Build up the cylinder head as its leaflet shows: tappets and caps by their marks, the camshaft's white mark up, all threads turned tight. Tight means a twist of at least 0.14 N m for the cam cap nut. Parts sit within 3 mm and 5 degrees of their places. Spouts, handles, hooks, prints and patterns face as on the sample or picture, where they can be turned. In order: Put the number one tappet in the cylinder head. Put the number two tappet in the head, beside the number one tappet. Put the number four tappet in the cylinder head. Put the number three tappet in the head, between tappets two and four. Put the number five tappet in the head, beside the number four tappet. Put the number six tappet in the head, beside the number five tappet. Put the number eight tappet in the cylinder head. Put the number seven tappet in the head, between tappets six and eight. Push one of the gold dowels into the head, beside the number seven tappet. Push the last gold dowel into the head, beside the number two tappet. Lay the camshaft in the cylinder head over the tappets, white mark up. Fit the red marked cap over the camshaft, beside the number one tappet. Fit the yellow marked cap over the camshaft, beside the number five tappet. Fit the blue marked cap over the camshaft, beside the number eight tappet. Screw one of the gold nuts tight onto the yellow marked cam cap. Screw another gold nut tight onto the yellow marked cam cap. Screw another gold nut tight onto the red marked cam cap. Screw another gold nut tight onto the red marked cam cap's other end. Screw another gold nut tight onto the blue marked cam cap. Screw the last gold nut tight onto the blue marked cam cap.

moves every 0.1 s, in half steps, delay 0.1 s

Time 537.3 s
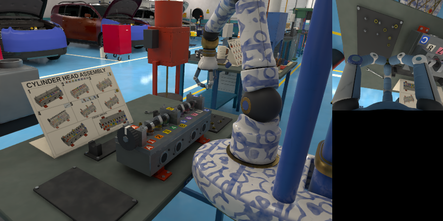C521 R547573524500600501428500431008t500488632i510506632m489506632e561475450

R441484402498438500500
R443484402498438500500
R443486404498438500500
R443488404498438500500
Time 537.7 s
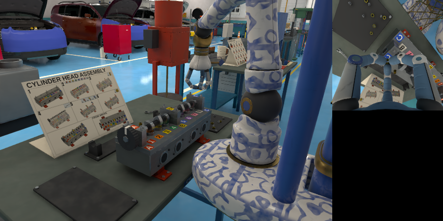C521 R535569503500600501466501406008t500488632i510506632m489506632e564470434

R443488404498438500500
R445490403498438500500
R443492404496438500500
R443494404496440500500
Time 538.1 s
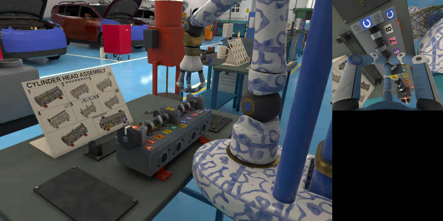C521 R524566483500600501511501401008t500488632i510506632m489506632e567469422

R448500413498446500500
R455508424498452500500
R468522451498462500500
R483530476498474500500
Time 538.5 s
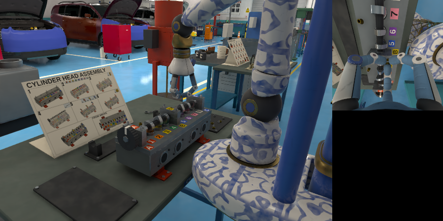C521 R513566464500600500550500413008t500488632i510506632m489506632e570468416

R493522491
R498508496498496502500i495496496
hold
hold
